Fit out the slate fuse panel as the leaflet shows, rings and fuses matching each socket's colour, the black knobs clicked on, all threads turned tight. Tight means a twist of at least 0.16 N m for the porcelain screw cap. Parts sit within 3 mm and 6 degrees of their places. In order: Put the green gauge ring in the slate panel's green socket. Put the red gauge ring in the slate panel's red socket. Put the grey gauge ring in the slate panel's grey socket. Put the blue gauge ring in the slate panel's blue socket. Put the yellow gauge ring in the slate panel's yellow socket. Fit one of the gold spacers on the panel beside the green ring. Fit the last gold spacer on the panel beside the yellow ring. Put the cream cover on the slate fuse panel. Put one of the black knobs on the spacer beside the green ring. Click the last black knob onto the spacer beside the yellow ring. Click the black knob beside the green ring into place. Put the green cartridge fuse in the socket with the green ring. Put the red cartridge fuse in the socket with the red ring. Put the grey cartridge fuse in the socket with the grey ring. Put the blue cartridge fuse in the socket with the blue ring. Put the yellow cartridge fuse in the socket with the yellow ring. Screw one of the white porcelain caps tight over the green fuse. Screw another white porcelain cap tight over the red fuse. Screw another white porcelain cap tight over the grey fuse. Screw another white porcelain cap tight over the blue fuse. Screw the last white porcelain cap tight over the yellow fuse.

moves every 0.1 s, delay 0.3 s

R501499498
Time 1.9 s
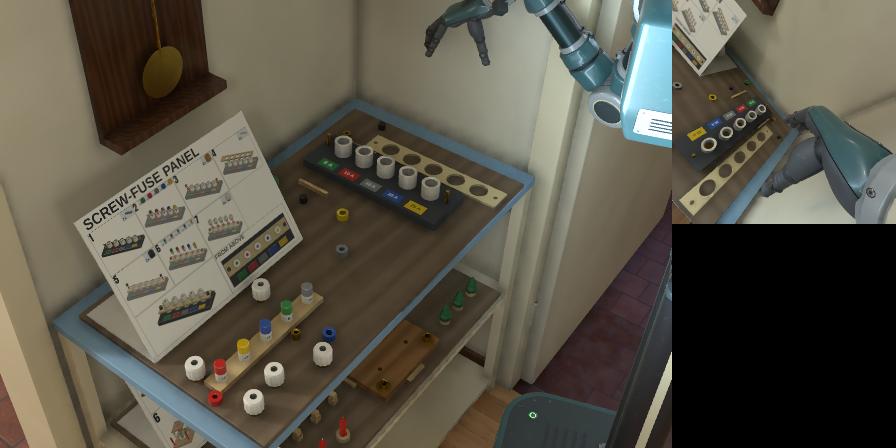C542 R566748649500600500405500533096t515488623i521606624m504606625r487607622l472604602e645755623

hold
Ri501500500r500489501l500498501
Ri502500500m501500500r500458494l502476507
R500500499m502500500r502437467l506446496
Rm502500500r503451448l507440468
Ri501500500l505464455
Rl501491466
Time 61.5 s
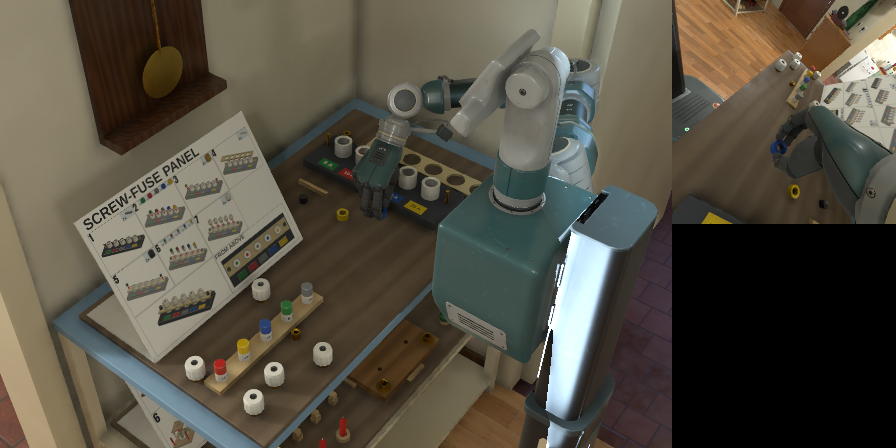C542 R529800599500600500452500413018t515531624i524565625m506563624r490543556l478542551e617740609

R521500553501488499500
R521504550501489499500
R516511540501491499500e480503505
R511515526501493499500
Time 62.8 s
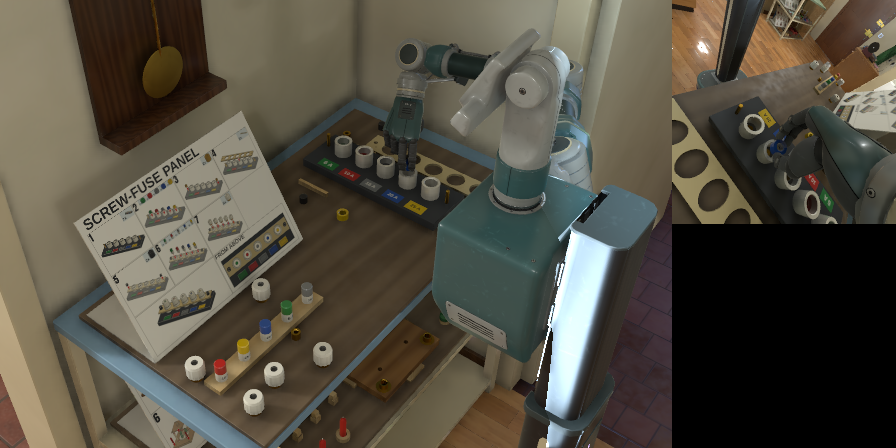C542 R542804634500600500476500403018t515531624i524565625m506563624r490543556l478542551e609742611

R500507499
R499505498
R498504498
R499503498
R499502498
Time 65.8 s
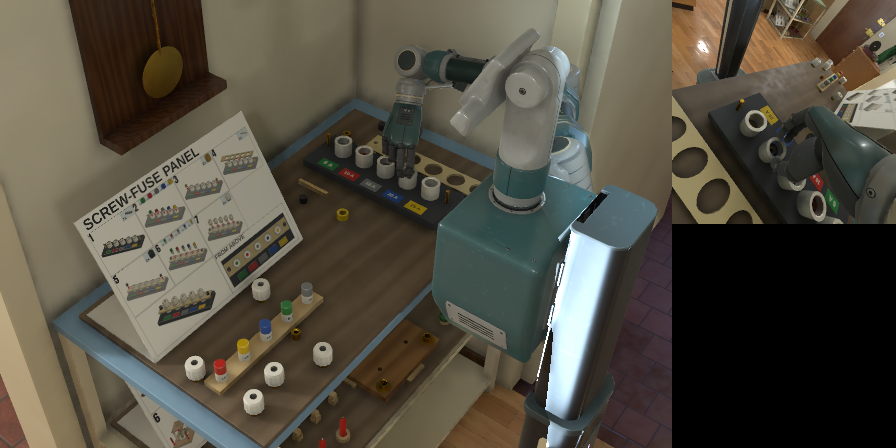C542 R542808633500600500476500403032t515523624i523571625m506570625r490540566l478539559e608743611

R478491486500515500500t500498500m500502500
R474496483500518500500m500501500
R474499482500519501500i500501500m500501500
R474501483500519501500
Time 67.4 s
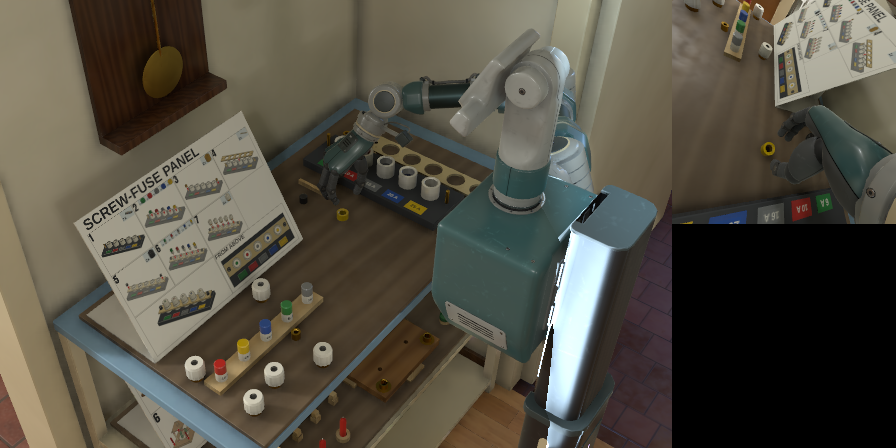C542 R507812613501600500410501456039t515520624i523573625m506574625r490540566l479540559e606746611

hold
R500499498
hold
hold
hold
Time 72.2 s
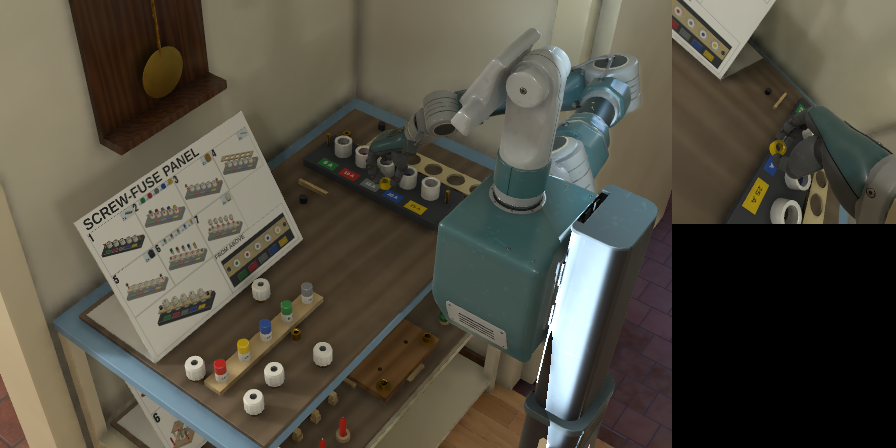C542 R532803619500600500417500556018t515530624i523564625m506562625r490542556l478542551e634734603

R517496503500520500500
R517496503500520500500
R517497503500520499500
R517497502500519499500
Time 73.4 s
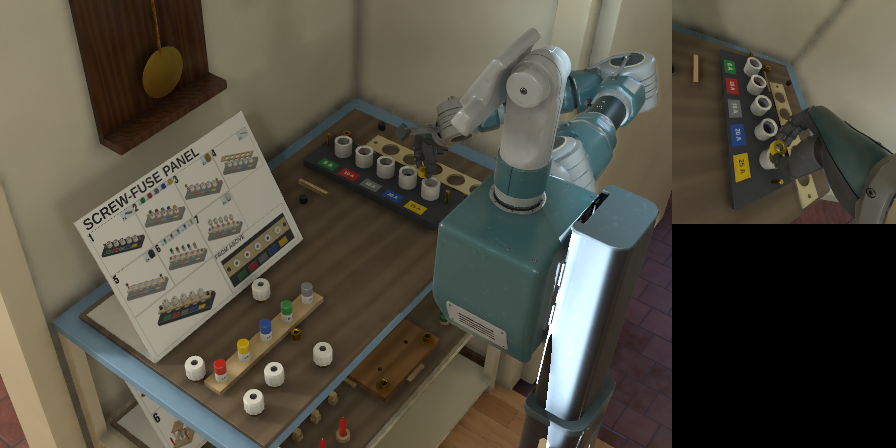C542 R552802624499600500482500598018t515530624i523564625m506562625r490542556l478542551e638732600

hold
hold
hold
hold
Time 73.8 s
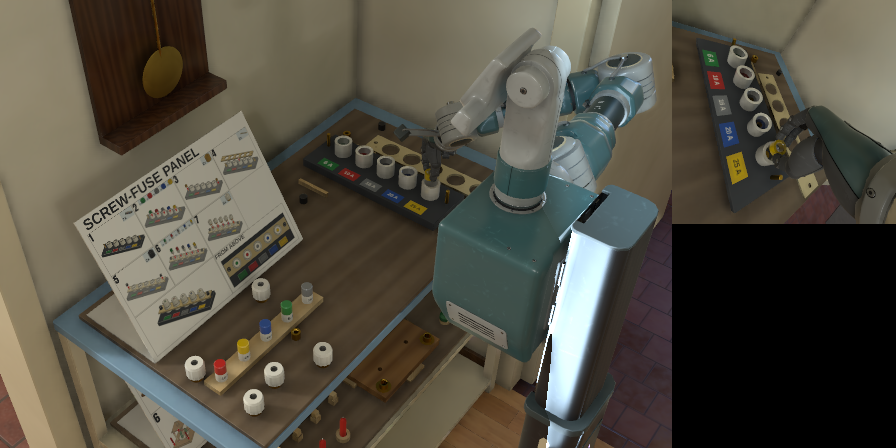C542 R554804624500600500490500599018t515530624i523564625m506562625r490542556l478542551e638732600

hold
R500502496
R501505494
R501506495
R501504499
R501503500
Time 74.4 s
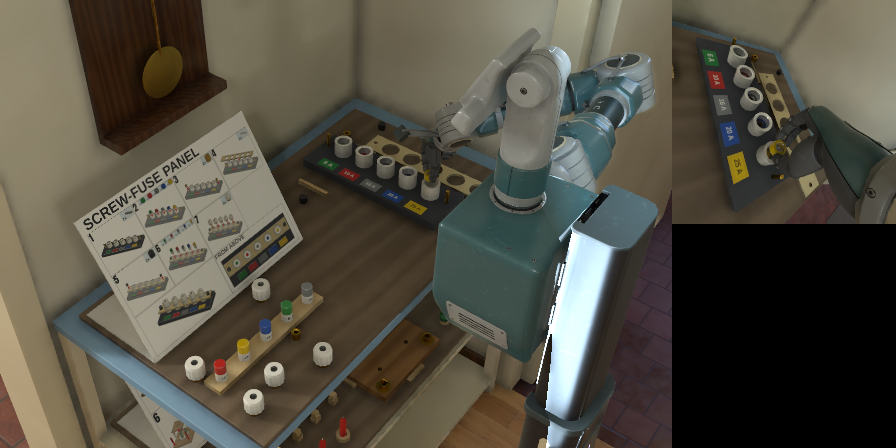C542 R554805623500600499490501599018t515530624i523564625m506562625r490542556l478542551e637733601

R502503500
R501503500
R501503500
hold
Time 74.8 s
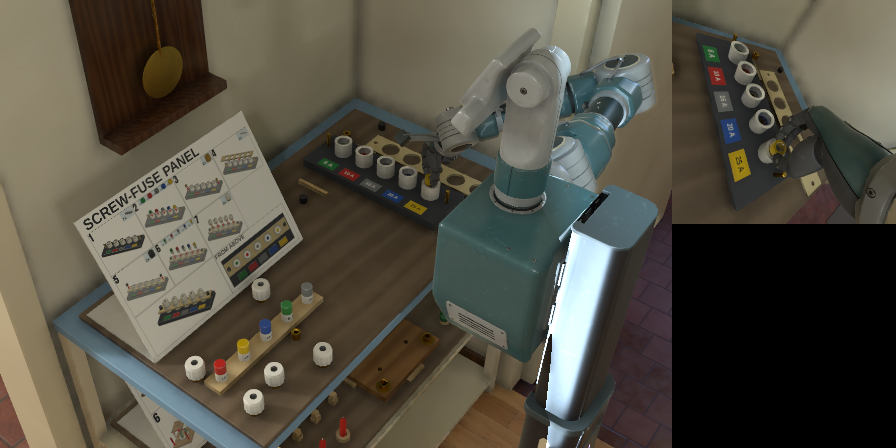C542 R554807623500600499490501599018t515530624i523564625m506562625r490542556l478542551e637733600

hold
hold
hold
hold
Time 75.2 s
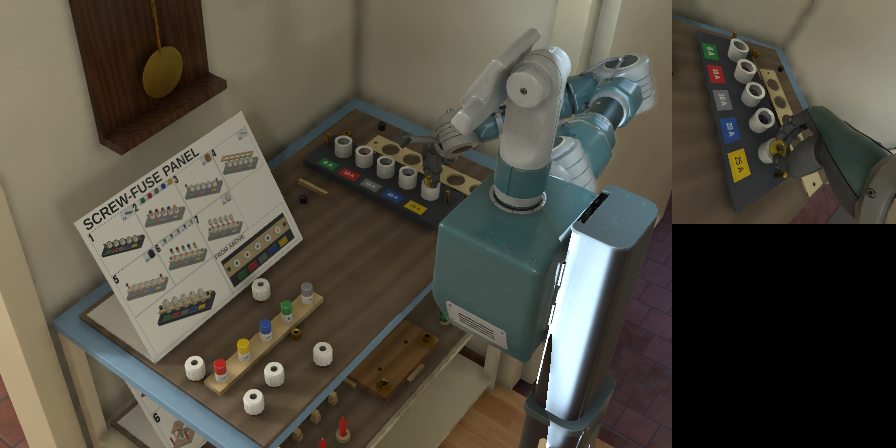C542 R555808624500600499490501599018t515530624i523564625m506562625r490542556l478542551e637733601

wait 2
Rt500507498i500495499m500497499
Rt500499500i500499500m500499500
Ri500501500m500501500
Rt500499500i499502500m500502500
Rt500499500i500503500m500503500
Rt500498500i500503500m500503500
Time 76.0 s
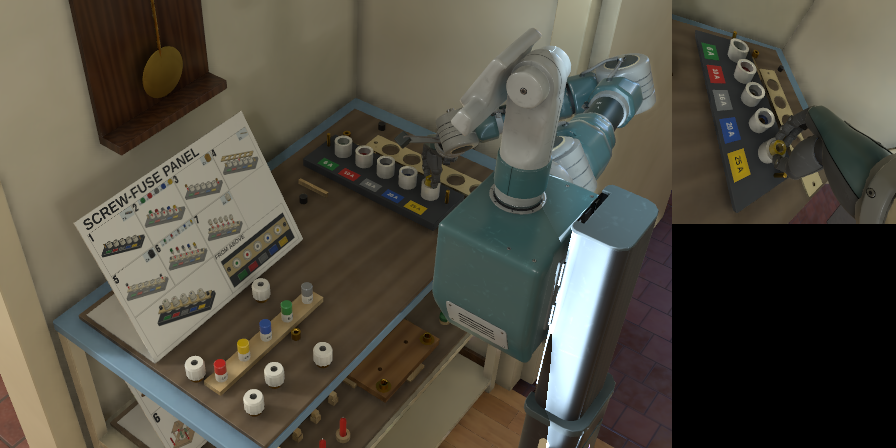C542 R555808624500600499490501599021t515528624i524565625m506563625r490542556l478542551e637733600

Rt500495500i500505500m500506500r500500503l500499503
Ri500503500r500499504
Rr500497504l501498506
Rr500499505
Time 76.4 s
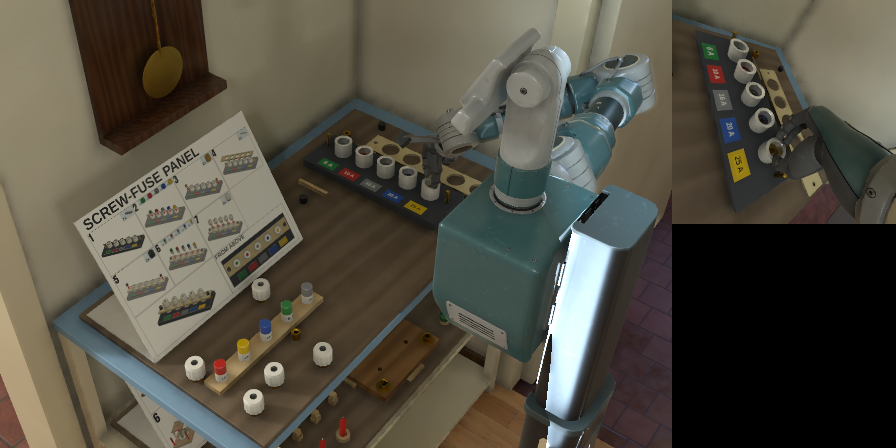C542 R555808624500600500490501599027t515526624i524569625m507567625r490542557l478541551e637733600

Rr500500504l500500503
Rr500501503l500500502
Rr500500502l500500502
Rr500500502
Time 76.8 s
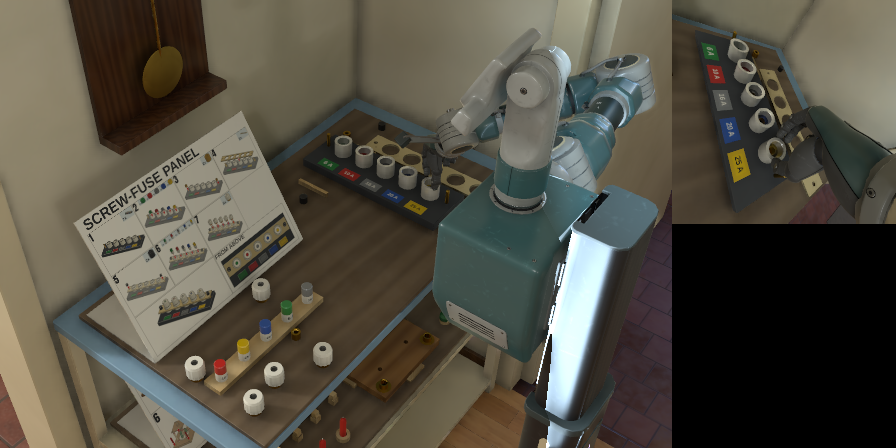C542 R555808624500600499490501599033t515523624i524571625m507570625r490540564l478540558e637733600

hold
R500498499
R498490501500499500500
R494481507500496500500
R483481520500490500500
R472487534500485500500
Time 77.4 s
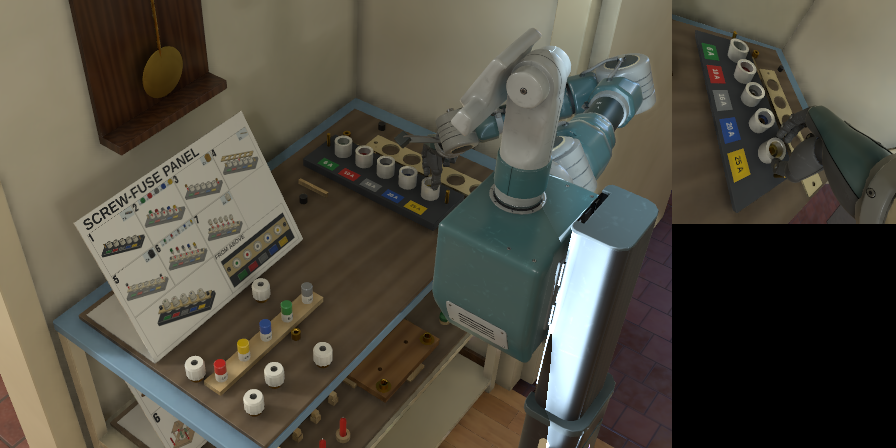C542 R554805624500600499489501599033t515523624i524571625m507570625r490540566l478539559e638733600

R465495543500481500500
R464499545500480501500e478506512
R464501545501479501500
R465502545501480501500
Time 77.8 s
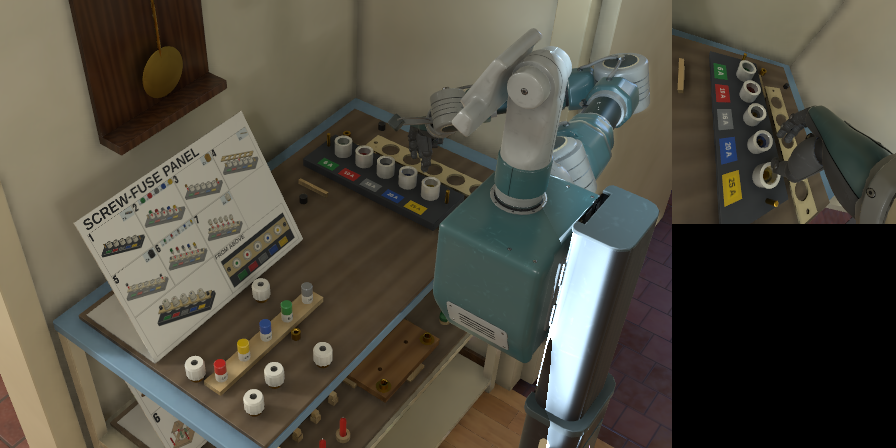C542 R543801638501600499468501595033t515523624i524571625m507570625r490540566l478539559e634734603

R465504544501480501500t500501500i500499500
R464504545501480501500
R464505545501479501500
R465507545501480501500
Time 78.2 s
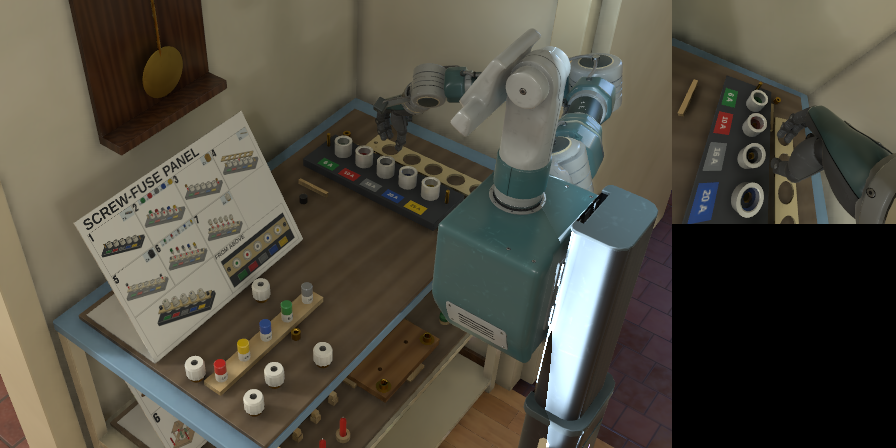C542 R530803654501600499446501584032t515523624i524570625m507570625r490540566l478539559e622738608

R467509542501481501500
R469511538501483501500
R476516529501486501500
R484520519501490501500
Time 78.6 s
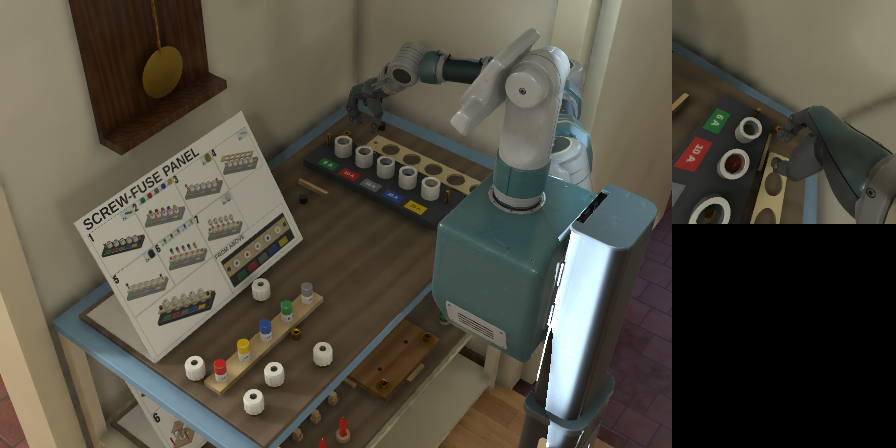C542 R516806673501600499425501566031t515524624i524570625m507570625r490540566l478539559e603743612

R492518509
R497509503
R500502499501500500500
hold
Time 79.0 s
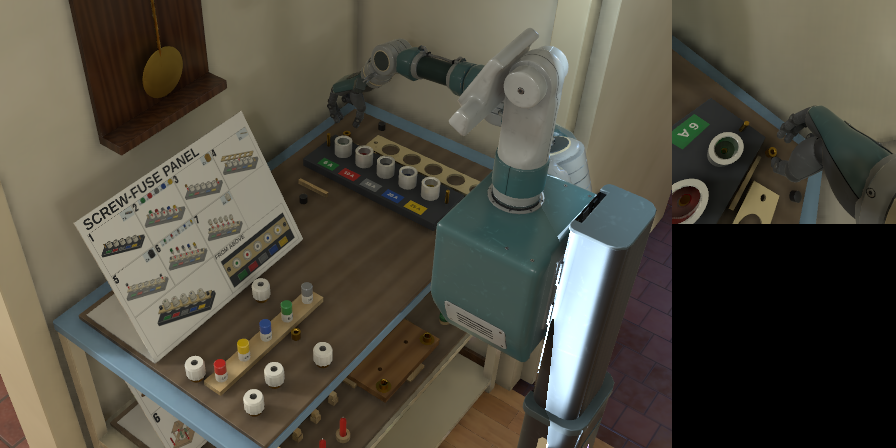C542 R508813682500600499416500554031t515524624i524570625m507570625r490540566l478539559e585749611

hold
hold
hold
hold
hold
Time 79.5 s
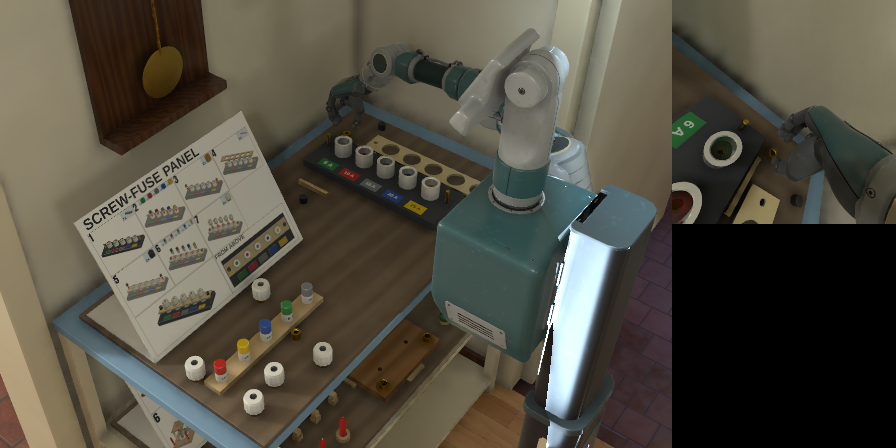C542 R508814682500600500416500554031t515524624i524570625m507570625r490540566l478539559e585749611

R501498497
R501497497
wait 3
R502506498
R503514498
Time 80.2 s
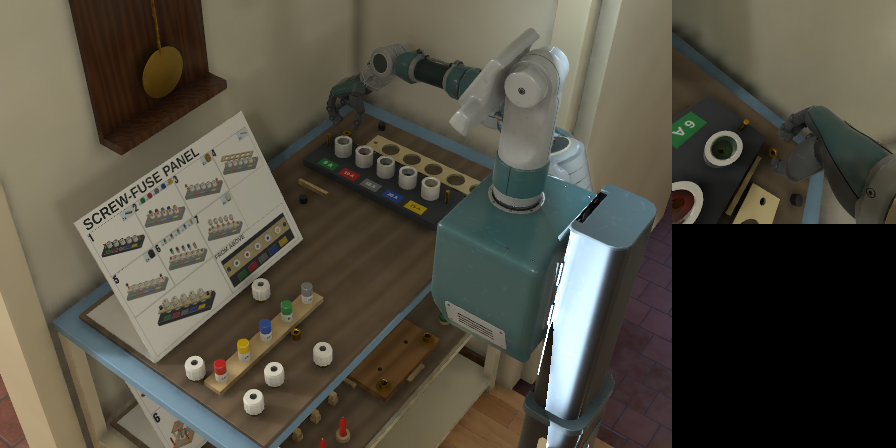C542 R509813682500600500416500554031t515524624i524570625m507570625r490540566l478539559e585749611

R503519498
R502517499
R501510498
R500503498
hold
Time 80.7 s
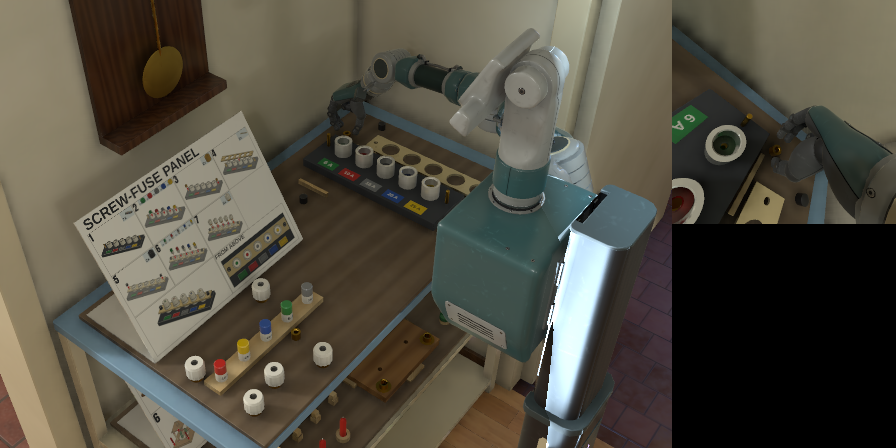C542 R509819682500600500416500554031t515524624i524570625m507570625r490540566l478539559e583752610

hold
Rt500502500i500497500m500497500
Rt500504500i500495500m500495500
Ri500495500m500495500
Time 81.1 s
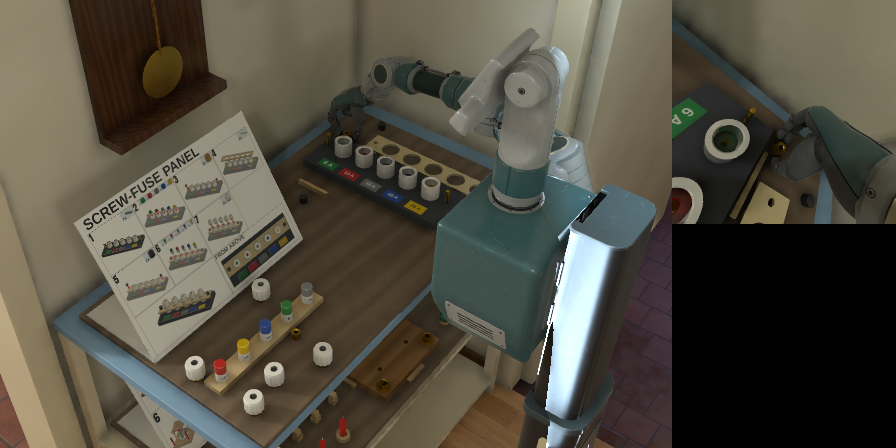C542 R509821682500600500416500554031t515524624i524570625m507570625r490540566l478539559e583753610

Rt500503500i500495500m500495500
Rt500503500i500495500m500495500
Rt500503500i500495500m500495500
Rt500504500i500495500m500495500
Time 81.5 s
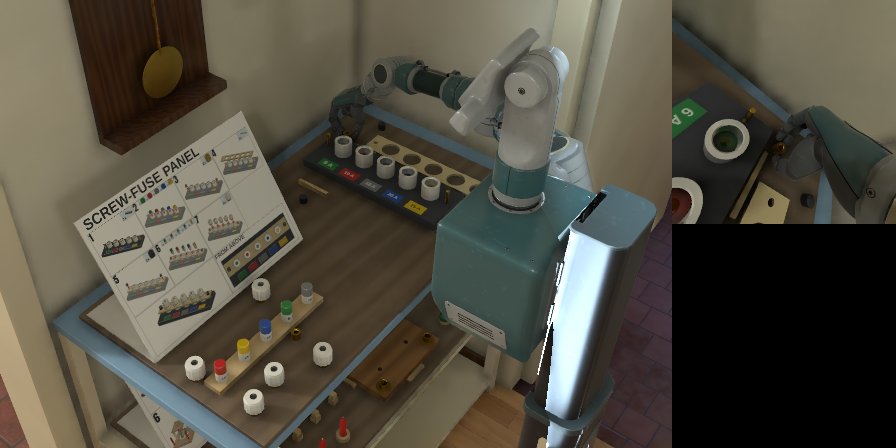C542 R509821682500600500416500554020t515528624i524563625m506564625r490540566l478539559e583753610

Rt500504500i500495500m500495500
Rt500499500i500494500m500494500
Rt500503499i500498499m500498499
Rt501510497i499497498m499497497r500500498l501500498
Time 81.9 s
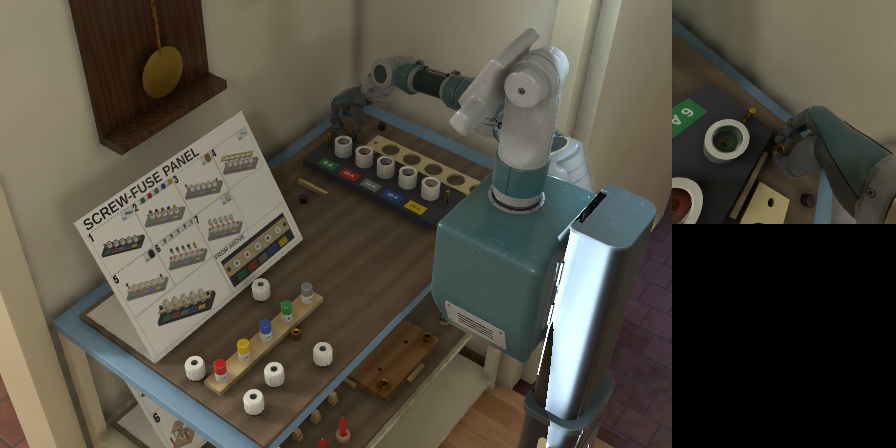C542 R509821682500600500416500554013t515531624i524558626m507559626r490540566l478539559e583753610

Rt502518495i498496498m499496497r500500497
Ri498494498m499494497r500500497l501500497
Ri498492497m500493497r500500497
Rt501513496i499490497r500500497l501500498
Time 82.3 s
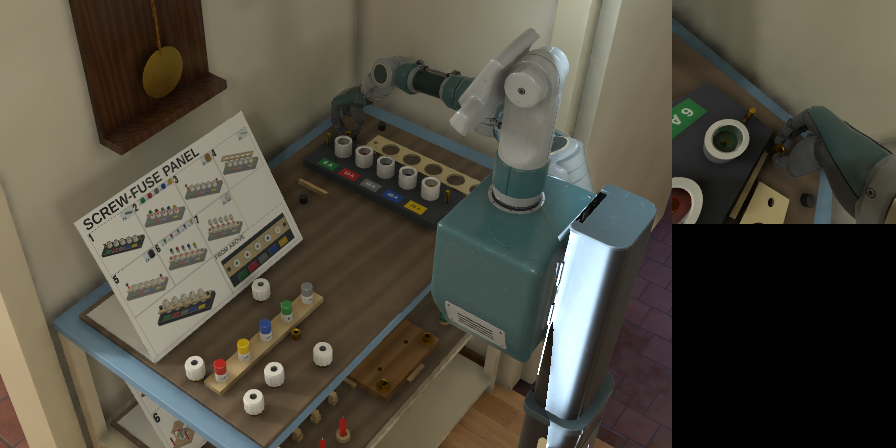C542 R509821682500600500416500554010t515532624i524558625m506558625r490540564l479540558e583753609

Rr500500497l500500498
Rr500500497l500500498
hold
R501493497r500501498l500501498
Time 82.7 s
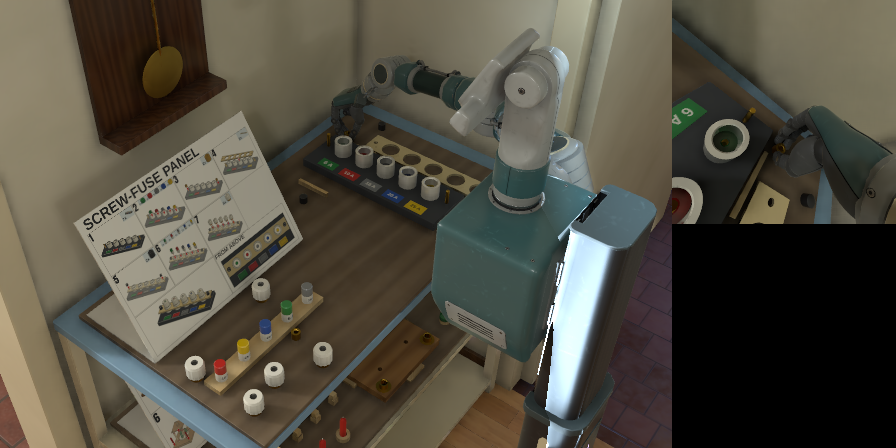C542 R509821682500600500416500554009t515533624i524557626m506557625r490540560l479540555e583753609

R501483497e504490504
R500473497500502500500
R498467495500505500500r500501498l500501499
R495470491500511500500
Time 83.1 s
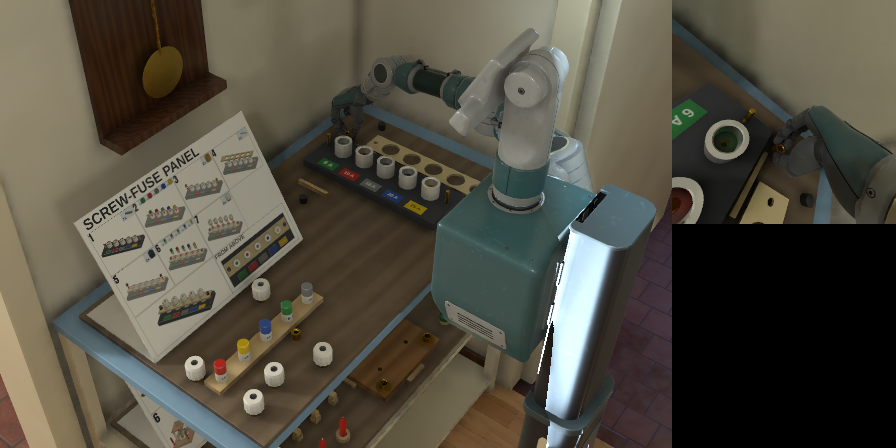C542 R509817682500600500416500554009t515533624i525557626m506557625r490541558l479541552e584751610

R493478488500516500500
R491486486500519500500i497491496r499502499l500501499
R491489486500521500500
R490490485500521500500
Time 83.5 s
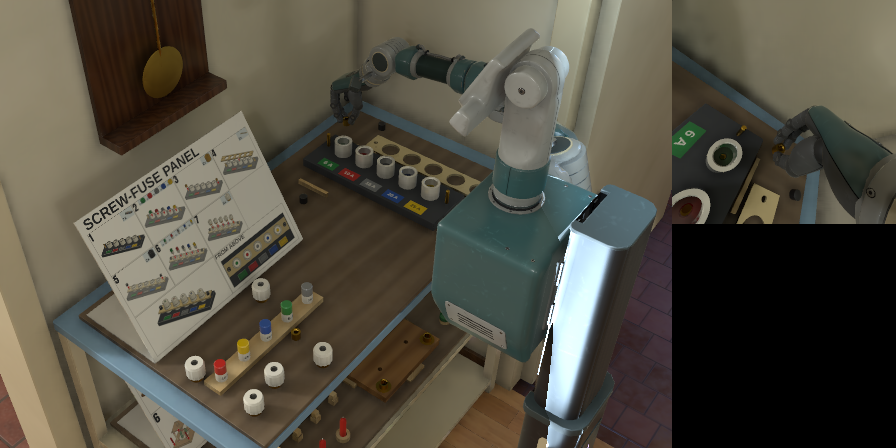C542 R508808680500600500424500565009t515533624i525557626m506557625r490542556l478541551e590745612

R491491485500521500500
R490491486500521500500
R491492486499522500500
R490493486499521500500
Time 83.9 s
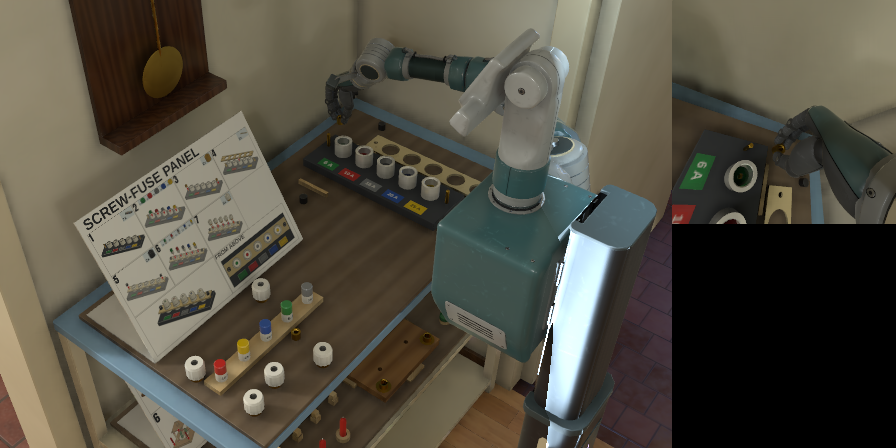C542 R504804674500600500448500585010t515533624i524557625m506557625r490543556l478542551e590742613

R491494485500521499500e481496499
R491497486500520499500
R492501488500518500500t500514496m500494498
R495504491500512500500
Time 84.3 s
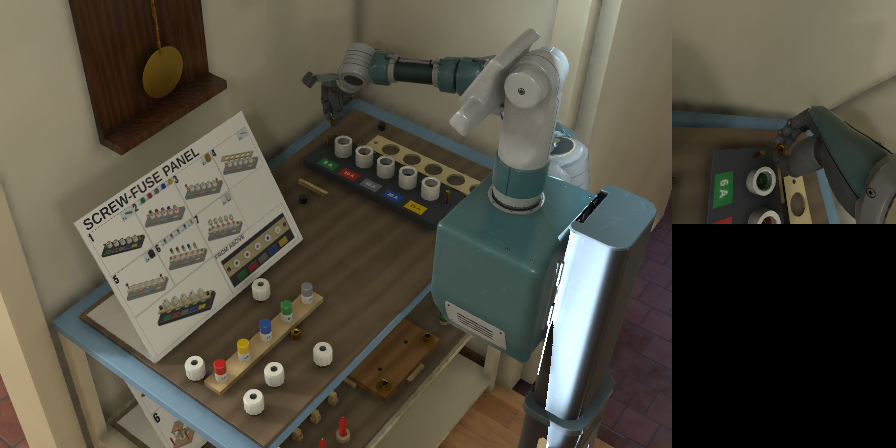C542 R500801669500600500475500597010t515533624i524557625m506557625r490543556l478542551e585741612

R498502495500506500500
hold
hold
hold
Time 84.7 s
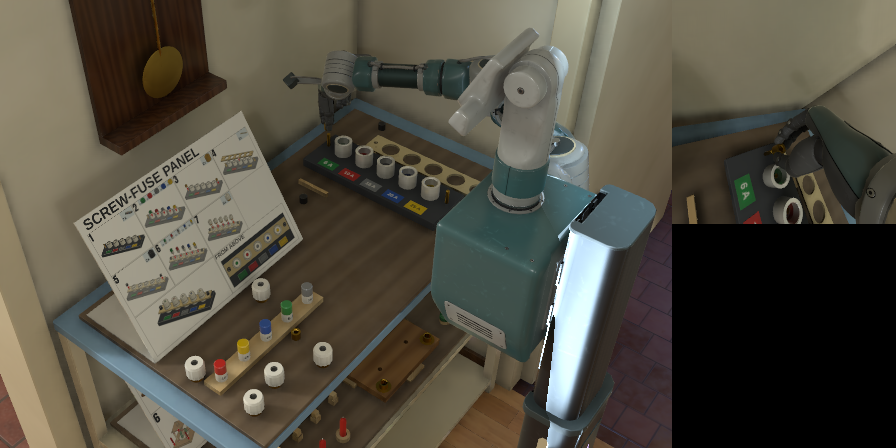C542 R498802666500600500490500599010t514533624i523557625m506557625r490543556l478542551e580741612

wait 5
R501499499t502515495i499492497
hold
hold
R500499499
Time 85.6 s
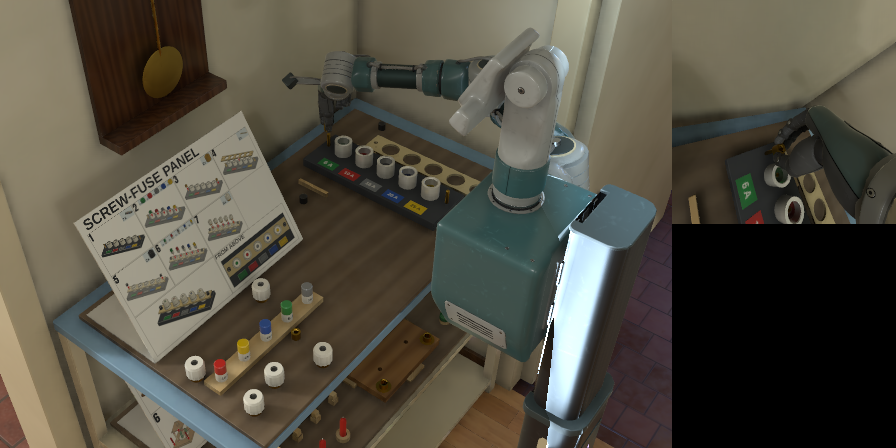C542 R498802667500600500489500599009t514533624i524557625m506557625r490543556l478542551e579741612

hold
hold
R500505499
R501510500
R502510501
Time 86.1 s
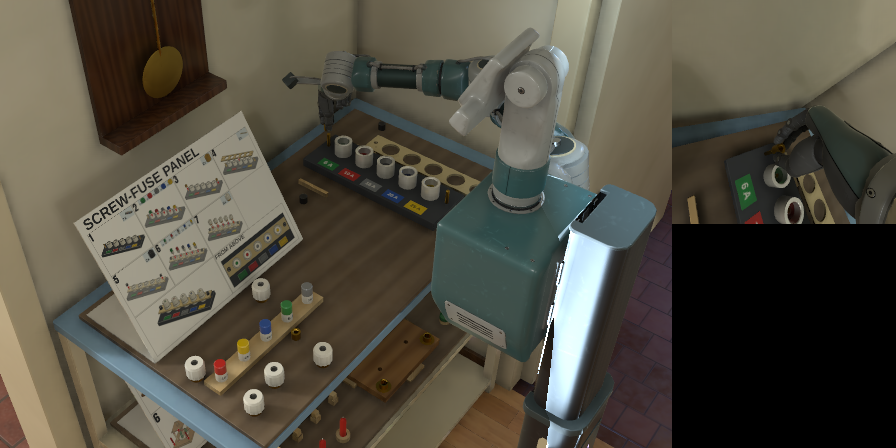C542 R498803667500600499489500599009t514533624i524557625m506558626r490543556l478542551e579741612

R501505501
R501503500
R501503499t503514495
R501504499
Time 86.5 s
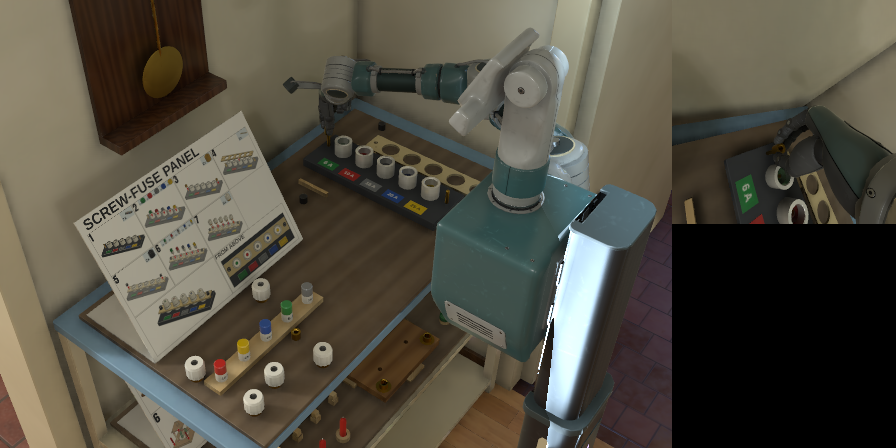C542 R498806668500600499489501599009t514533624i524557625m506558626r490543556l478542551e579743611

R500505499
R500504498
hold
hold
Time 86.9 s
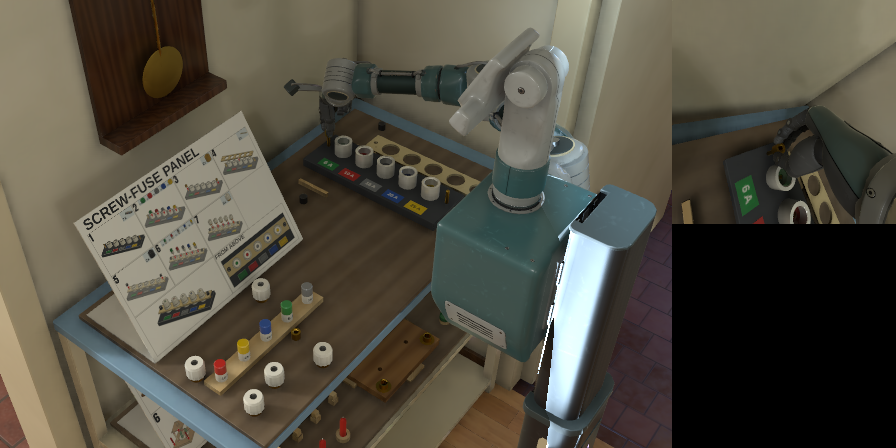C542 R498808668500600499489501599009t515533624i524557625m506557625r490543556l478542551e579744611

hold
R500505499
R500511499
R500515499
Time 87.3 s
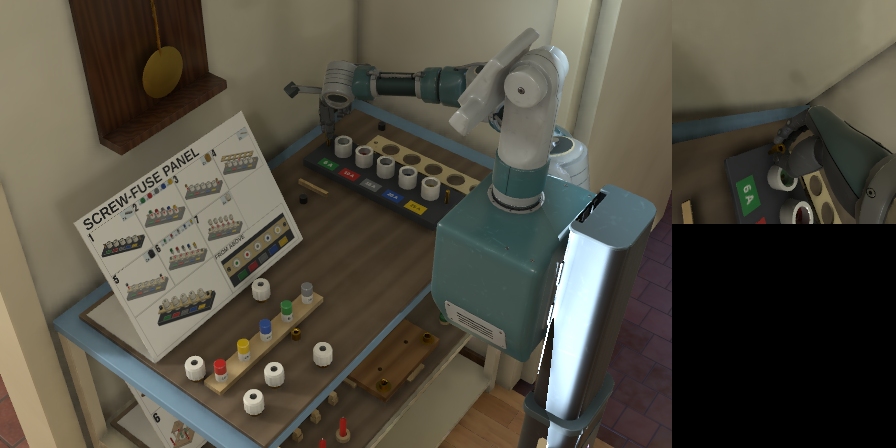C542 R498809668500600499489501599009t515533624i524557625m506557625r490543556l478542551e579744611

R500514499
R501509499
Rt502510497i498494498m500497498
hold
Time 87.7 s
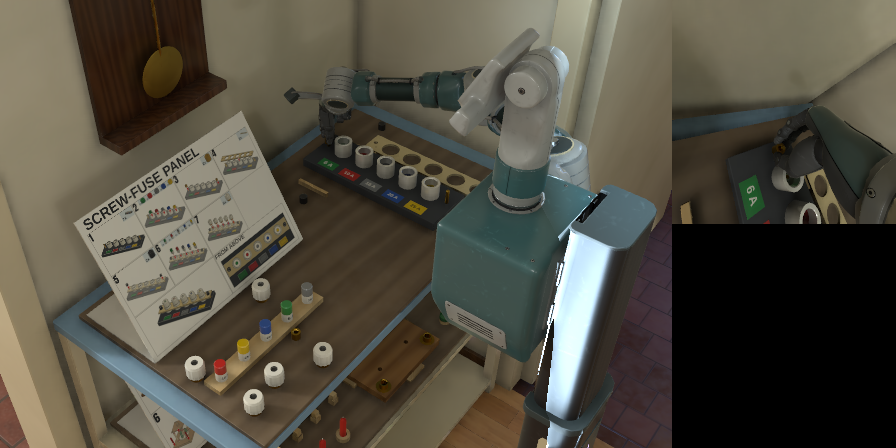C542 R498815668500600499489501599009t515533624i524557625m506557625r490543556l478542551e577746610

Rt502511497i498493498m500496498
hold
Rt501506499i499496499m500498500
Rt500501500i500500499m499500500
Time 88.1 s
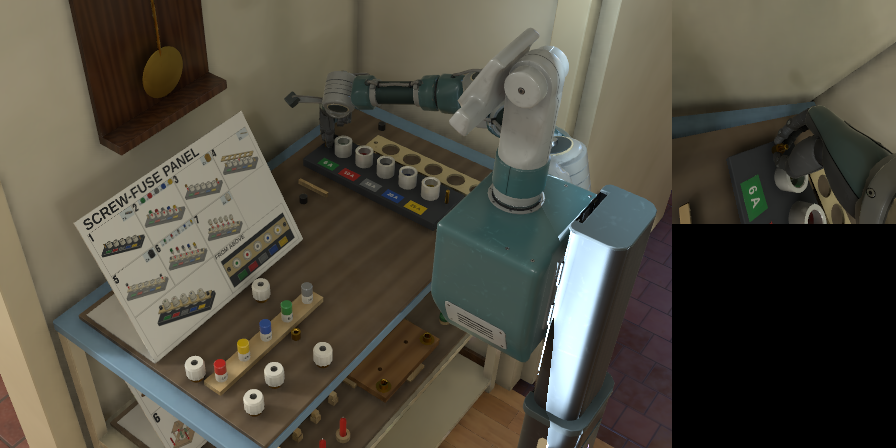C542 R498815668500600499489501599010t516532624i524557625m507557625r490543556l478542551e577747610

Rt500499500i500501500m500501500
Rt500499500i500502500m500502500
Rt500498500i500502500m500503500
R500499498t500498500i500503500m500503500
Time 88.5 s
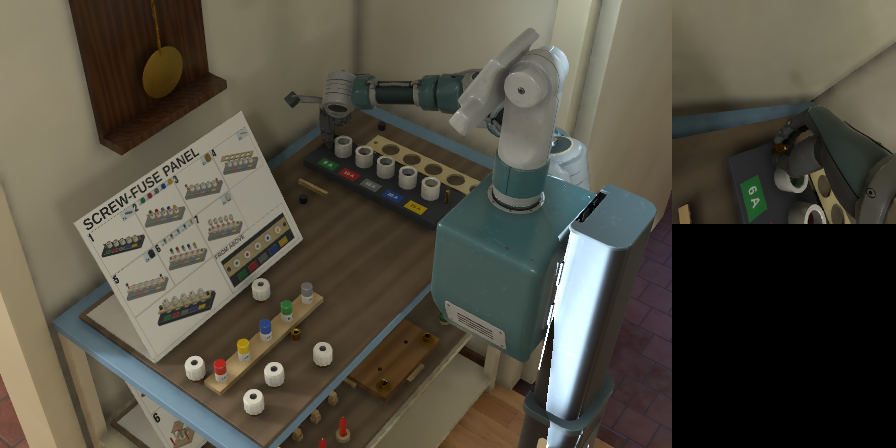C542 R498815668500600499489501599013t515530624i524558626m506558625r490543556l478542551e577747610

Rt500495500i500507500m500507500r500498504l501498502
Rt500497500l500499502
Rt500499500r500498507l500499504
Rr500500504l500499503
Rr500500504l501498505
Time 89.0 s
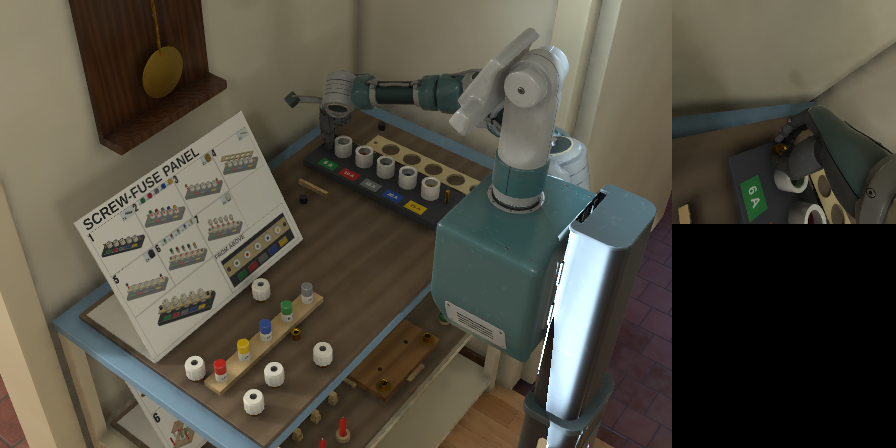C542 R498815668500600499489501599024t515526624i524565625m506565625r490541559l478541552e577747610

Rl501499504
Rr500500502l501499503
Rr500500502
Rl500500501
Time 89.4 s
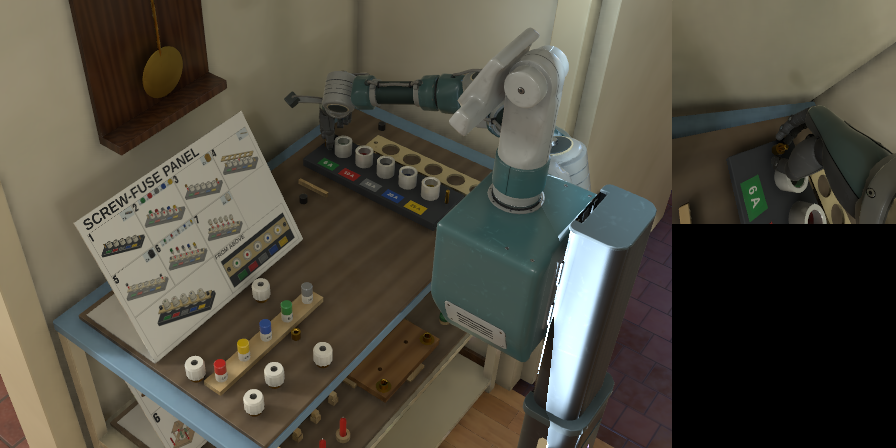C542 R498815668500600499489501599025t515526624i524566625m506567625r490541564l478539557e577747610

R500498499r500499501
R500489499
R500479498
R500472496e505486503
R500472492500497500500i500501500
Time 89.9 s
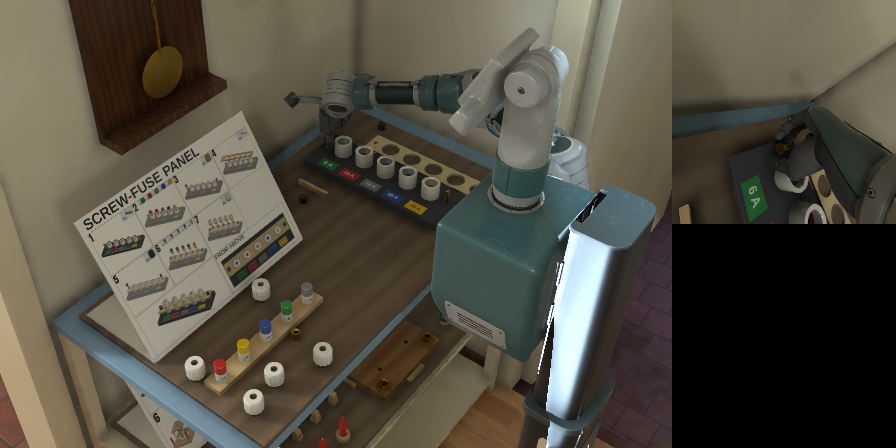C542 R498814668500600499489501599025t515527624i524566625m506567625r490540566l478539559e578746610

R498475481500491500500
R497481468500485499500
R496488459500481499500
R496492456500479500500m500501500
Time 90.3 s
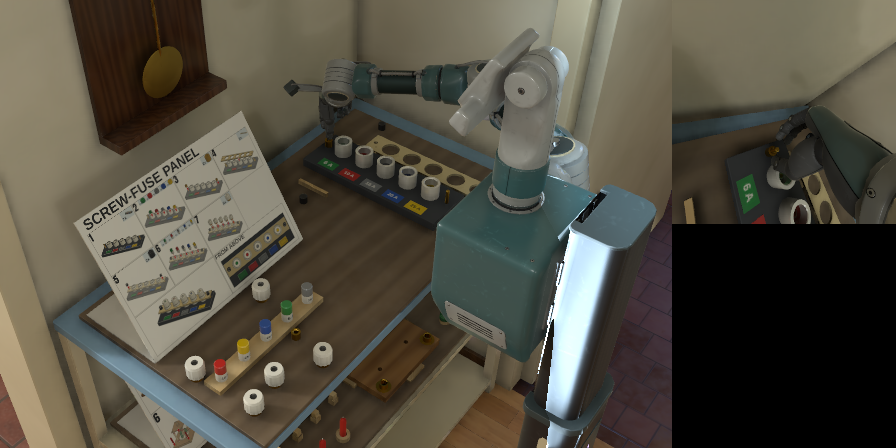C542 R498803665500600500485500599025t515527624i524567625m506567625r490540566l478539560e581741612

R496496456500479500500
R497498457500479500500e516496501
R497500457500479500500
R497500456499479500500t500499500i500501500
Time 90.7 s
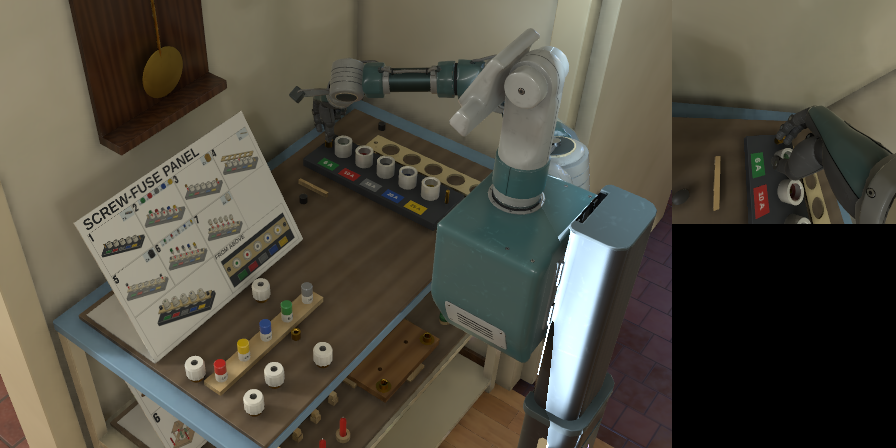C542 R497800648500600500458500591026t515527624i524567626m506567625r490540566l478539560e590740613

R498500456499480500500
R498500456499480500500
R498500457500480500500
R498500456500479500500m500501500
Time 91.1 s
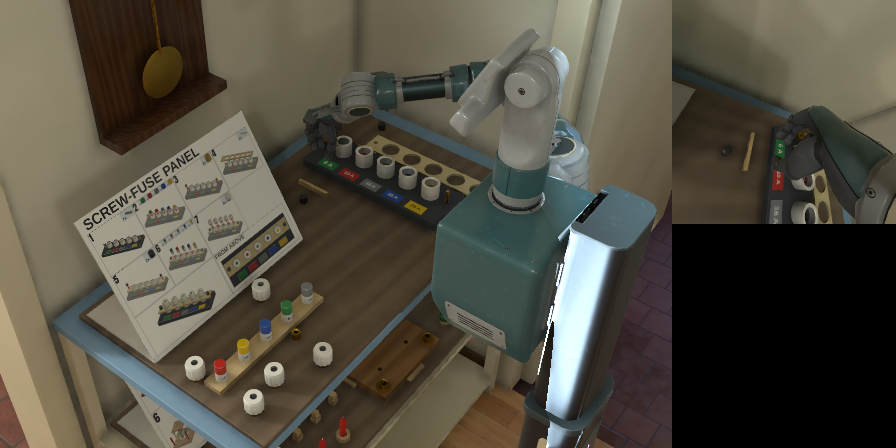C542 R496800633500600500437500577027t515526624i524568626m506568625r490540566l478539560e596739613

R498500456500479500500
R499500456499479500500e503498500
R498501456499479500500e500498500
R498500457500480500500t500499500i500501500e498499500
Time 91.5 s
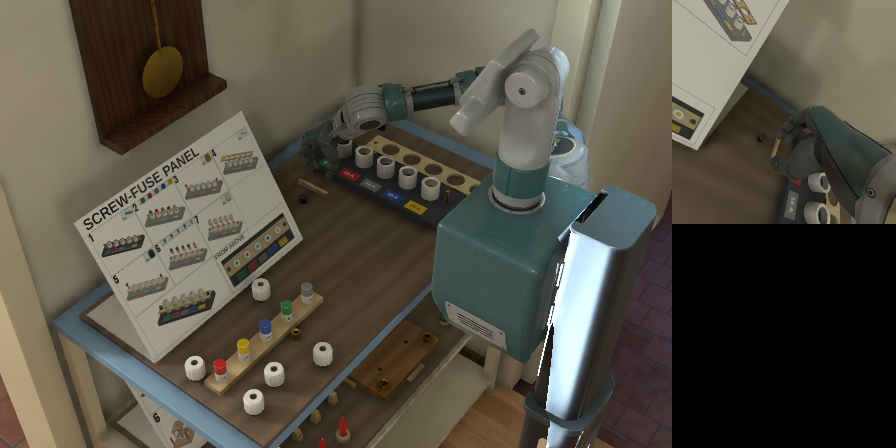C542 R495800616500600500417500556028t515526624i524568626m506568625r490540566l478539560e598740613

R498500456500480500500e496501500
R498500457500479500500e494501500
R498500457500479500500e492501500
R498500457499479500500t500499500m500501500e490500500
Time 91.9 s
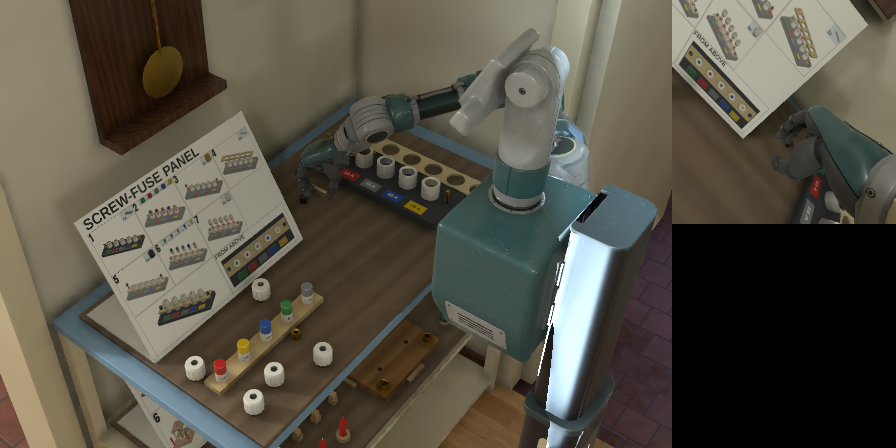C542 R494800599500600500405500531028t515525624i524569626m506568625r490540566l478539560e598739613

R498501456499479500500e488500500
R497501457500480500500
R496501456500480500500
R496500457500480500500i500501500
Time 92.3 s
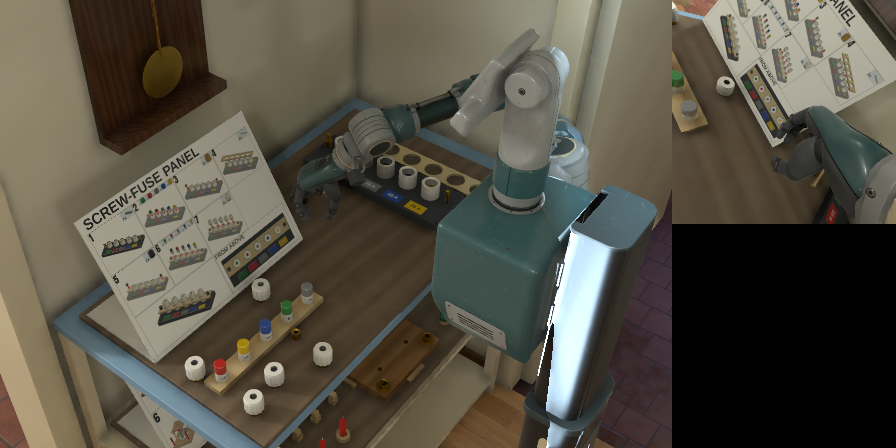C542 R493801580500600500400500498030t515524624i524569626m506569625r490540566l478539560e594739613

R496500457499479500500
R495500458500479500500
R494500458500479500500
R493500458500480500500e471499496
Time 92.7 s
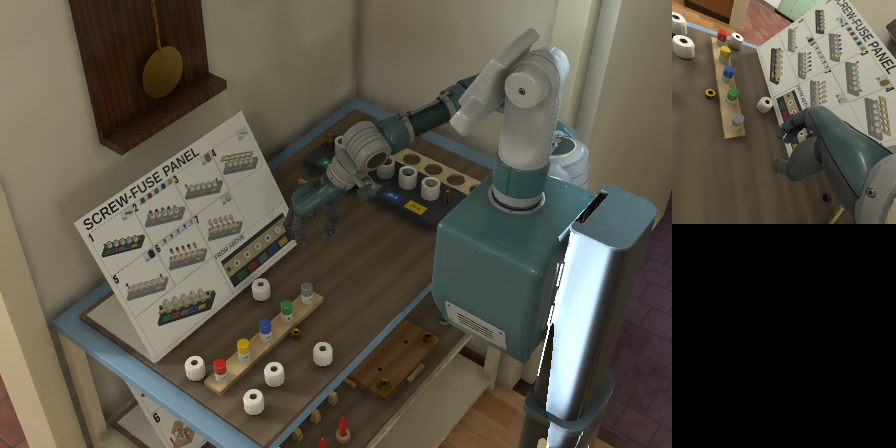C542 R492801565500600500403500474030t515524624i524570626m506569625r490540566l478539560e586740613

R493502459499480500500
R492503459500479500500
R491505459500479500500
R490508460500480500500
